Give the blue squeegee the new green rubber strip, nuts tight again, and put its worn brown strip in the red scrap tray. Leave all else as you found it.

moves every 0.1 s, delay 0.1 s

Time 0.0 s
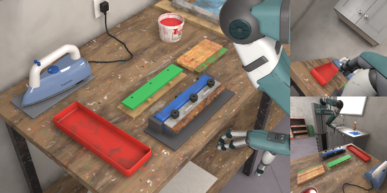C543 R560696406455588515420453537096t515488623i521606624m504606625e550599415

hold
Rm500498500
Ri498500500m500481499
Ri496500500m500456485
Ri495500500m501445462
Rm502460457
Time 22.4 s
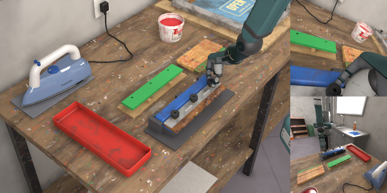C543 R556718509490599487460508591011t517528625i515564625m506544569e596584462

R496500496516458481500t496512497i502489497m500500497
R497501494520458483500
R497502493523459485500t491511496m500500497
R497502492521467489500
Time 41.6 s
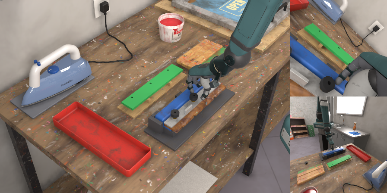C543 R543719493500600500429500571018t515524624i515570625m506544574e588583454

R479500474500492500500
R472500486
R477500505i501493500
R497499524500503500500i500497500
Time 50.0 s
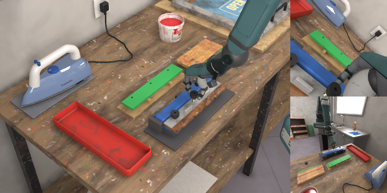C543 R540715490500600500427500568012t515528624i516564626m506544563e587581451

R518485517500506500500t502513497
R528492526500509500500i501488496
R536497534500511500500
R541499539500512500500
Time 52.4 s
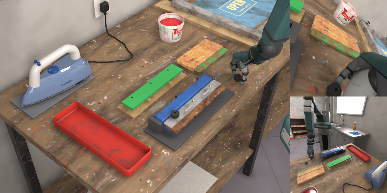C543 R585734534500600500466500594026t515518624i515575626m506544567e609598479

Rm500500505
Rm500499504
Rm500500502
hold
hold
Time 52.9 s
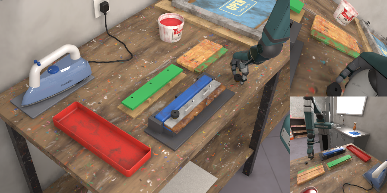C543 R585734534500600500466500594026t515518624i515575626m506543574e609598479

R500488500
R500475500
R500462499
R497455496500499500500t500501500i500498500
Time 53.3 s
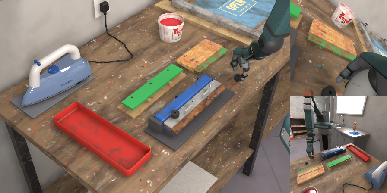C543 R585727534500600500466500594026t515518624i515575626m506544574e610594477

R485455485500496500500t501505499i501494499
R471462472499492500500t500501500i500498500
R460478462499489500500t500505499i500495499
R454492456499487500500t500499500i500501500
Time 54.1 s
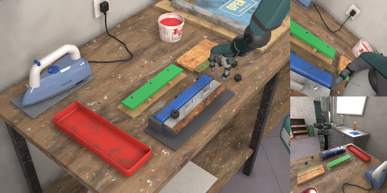C543 R559709507500600501441500581022t515521625i515572625m506544574e601577457

R449501451499485500500
R450501451499485501500
R452500453500486501500
R456501457500487501500
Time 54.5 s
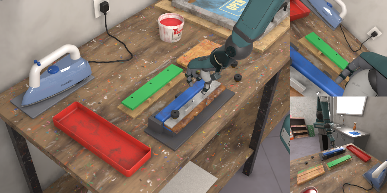C543 R539709488500600500426500567022t515521625i515573625m506544574e591576449

R464504465500489500500
R472506473499492500500
R484504484
R493502492
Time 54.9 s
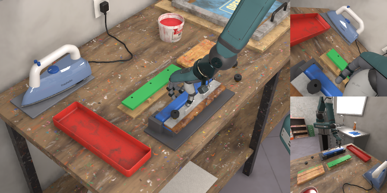C543 R526711476500600500417500556022t515521625i515573625m506544574e584578442

hold
hold
R500500500
hold
hold
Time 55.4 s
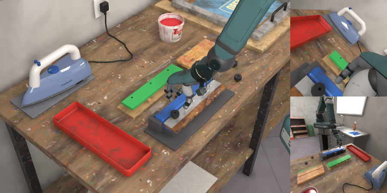C543 R526711475500600499417500556022t515521625i515573625m506544574e583578442

R500500501
hold
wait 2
R501508500t500504499i500499500
R501516500t500508498i500495499m500500499
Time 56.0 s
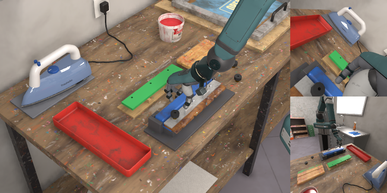C543 R526711475500600499417500556022t515521625i515573625m506544574e583578442

R500519500t500503500i500499500m500500501
R501517499t500505499i500496499m500500499
R509510494t500499500i500500501m500500501
R515503490t500504499i500495499m500500499
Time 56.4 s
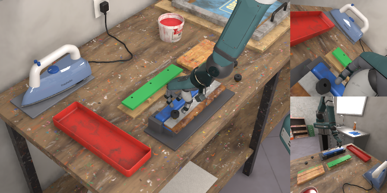C543 R526718475500600499417500556015t515527624i516570625m506544574e579583444

R505500487501497500500t500499500i500500501m500500501
R490500484500495500500t500496501i500501500
R486500480500494500500
R488501475500494500500i501498500
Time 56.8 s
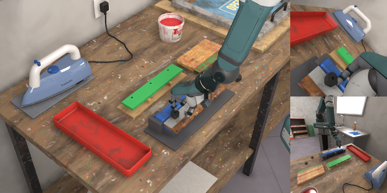C543 R528719471500600500416500554016t515527624i514572626m506544574e579583443

R480501489i502493500
R471500509i501491499
R483500519499502500500
R504500518499504500500i500499500
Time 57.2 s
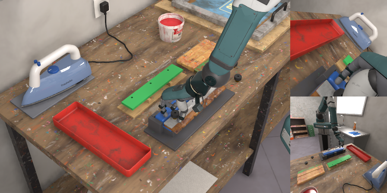C543 R519719467500600500413500549018t515524624i515570626m506544574e576585440

R512499520500505500500i500501500
R511499522500505500500t494503499
R519500509t493506499
R528500490t494510499
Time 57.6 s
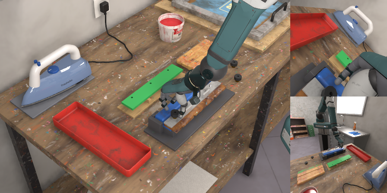C543 R522719476500600499417501555024t516518625i516570625m506544574e578585444

R517499480501498500500t498505499
R498499481500496500500t501501500
R488501480500495500500t502499500i500499500
R488501477500494500500
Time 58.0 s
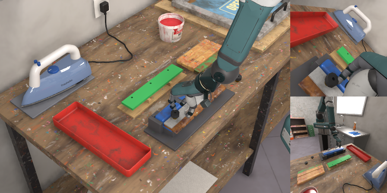C543 R528719471500600500416500554018t514526624i514574626m506544574e579583443

R480500490i502492499
R471499509t500499500i501490499
R482500519499502500500i500496500
R503501518500504500500i500500501
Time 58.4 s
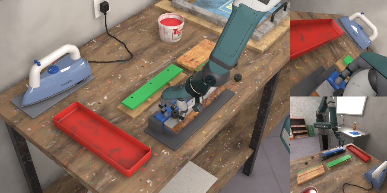C543 R519719467500600500413500549017t515524624i515569625m506544574e576585440

R512499520500505501500i500501500
R512499522500505500500t494503500i500501500
R520500509500503500500t493507500
R528500490t494510499
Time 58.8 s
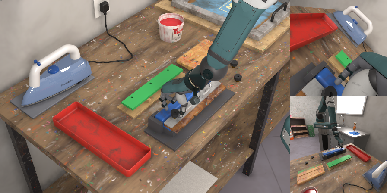C543 R522719475500600499416501555025t518517625i515569625m506544574e578585444

R517499480501498501500t498505499
R497500481500496500500t501500500
R488501480500495500500
R488501477500494499500i502495499
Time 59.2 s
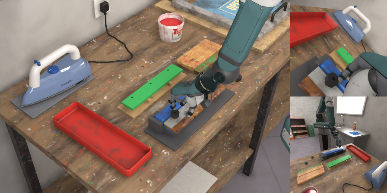C543 R528719471499600500416499554019t513525624i514574626m506544574e579583443

R480500490i502492499
R471500509i501490499
R483500519500502500500i500496500
R504500518500504500500i499500500
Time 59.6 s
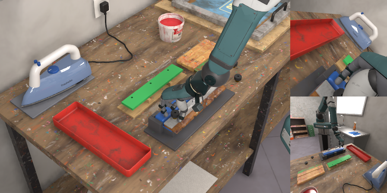C543 R519719467500600500413500549017t515524625i516569625m506544574e576585440

R512499520500505501500i500502500
R511500522500505501500
R519500509t493506498i500501500
R528500490500501500500t494510498
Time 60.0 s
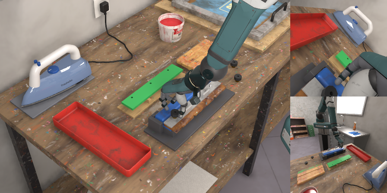C543 R522719476500600500417500555024t516518625i515570625m506544574e578585444

R518499480500498500500t498505499
R498499481500496500500t501500500
R488500480500495500500
R487501477500494500500i502495500
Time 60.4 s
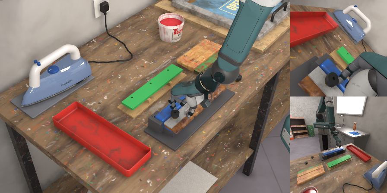C543 R528719471500600500416500554019t513525624i514574626m506544574e579583443

R480500490i502491499
R471500509i502490499
R483500519499502500500i500497500
R503501518500504500500i499501500
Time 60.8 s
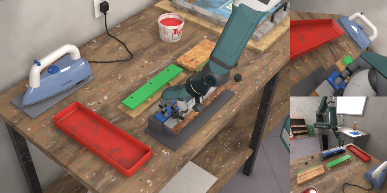C543 R519719467500600500413500549017t515524624i516569625m506544574e576585440

R512499520500505500500t498502500
R512499522500505500500t494503500
R519500509t493507500
R528500490t494510499
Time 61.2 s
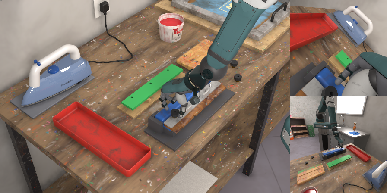C543 R522719475500600499416501555025t518517625i515569625m506544574e578585444

R517499480501498500500t498505499
R497499481500496500500t501500500
R488501480500495500500
R488501477500494500500
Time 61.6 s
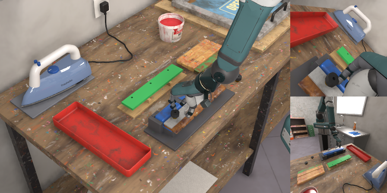C543 R528718471500600500416500554018t513526624i514574626m506544574e579583443

R480500490i502492499
R471500509i502490499
R483500519499502500500i501496500
R504500518500504500500i500500501
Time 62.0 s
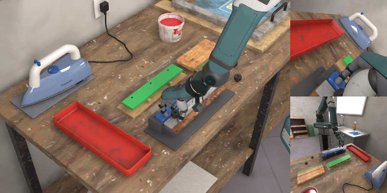C543 R518719469500600500413500549018t516523625i516568625m506544574e576585441

R512499520500505500500
R510499523500505500500
R510500514t493506499
R514500500t494510498i500500499
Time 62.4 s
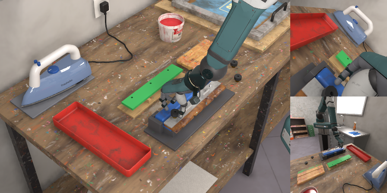C543 R522719475500600499416501554025t518516625i515570626m506544574e577585444

R513500494
R507499497t501501500
hold
hold
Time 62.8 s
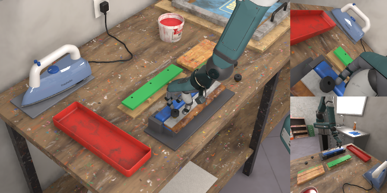C543 R526719475500600500417500555016t513525624i516569625m506544574e579584444

R506500497500501500500t501499500
R509500492500500501500
R499500480500496500500
R484500471500492500500
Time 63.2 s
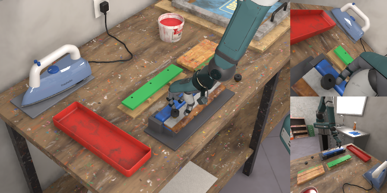C543 R528719473500600500417500556018t515524624i516569625m506544574e579583444

R475500481
R476500500
R493500523500503500500i500498500
R512500532500507500500
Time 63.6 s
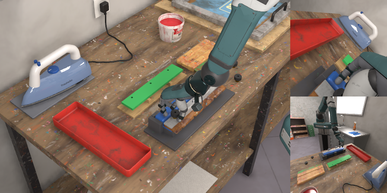C543 R520719468500600500413500550018t515524624i515570625m506544574e576585440

R524499519500506501500
R522499498t495506499
R507500476500496500500
R489500467500492499500t500501500
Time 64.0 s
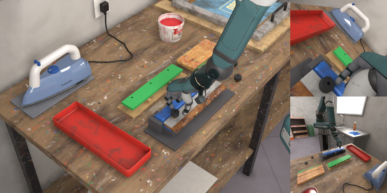C543 R526719474499600500417500556019t515523624i515570625m506544574e579584444

R482500479
R486501495498499500500i501495499
R496499512492512500500t500499500i500499500
R506499519485524501500
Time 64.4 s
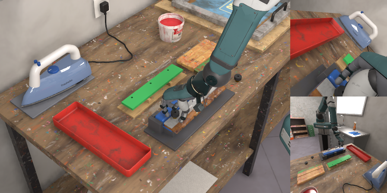C543 R522719466500600499413501550018t515524624i515570625m506544574e576584440

R508499515482533508500
R508500507483537516500t500504500i500495500
R507501502484537522500
R506502502487533523500t500504500i500494500
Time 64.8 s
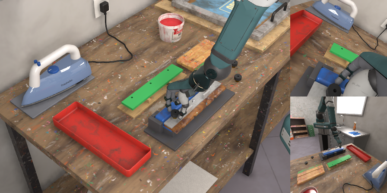C543 R523718471485597479441508580018t515524624i515570626m506544574e578584444

R504502502492520516500t500499500i500495500
R502501501498507506500i500495500
R499500500502494495500i500494500
R497499500506485487500t501504499i501496499
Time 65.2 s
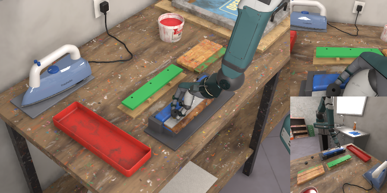C543 R524719471457587476466509593015t515524624i515564626m506544574e578586446

R495498499511474481500t501509498i501493497m500500498
R495498498514465478500t501513497i502489496m500500497
R495498497517460479500m500500497
R496498496519459482500i502489497m500500497
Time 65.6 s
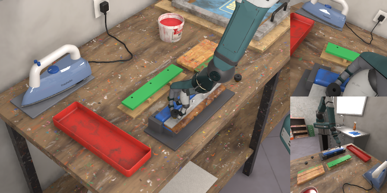C543 R523719471487597480438508578013t516526624i515563625m506544573e578584444

R497499495521458486500t500511498m500500497
R499500495522458489500m500500497
R500501494525458492500m500500497
R501502494527460494500
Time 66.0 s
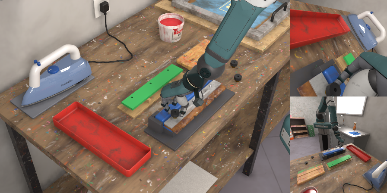C543 R523718471512599510406508533012t516527624i516563625m507544569e577584441

R502502495524467497500m500500497
R503502496520476500500t500507498i501491497
R503501498513486501500t500502499i500497499m500500501
Rt500499500i500501500
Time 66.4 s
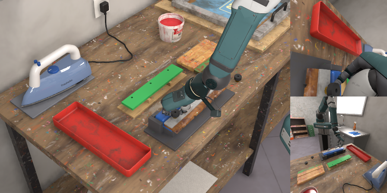C543 R523719470503589546401509490012t516527624i516563625m507544566e575584439

R500500501495505500500t500497500i500503500
R499499503486515500500t500495500i501504500
R499498505478527501500i500503500
R499498506473537503500t500499500i500504500m500500502
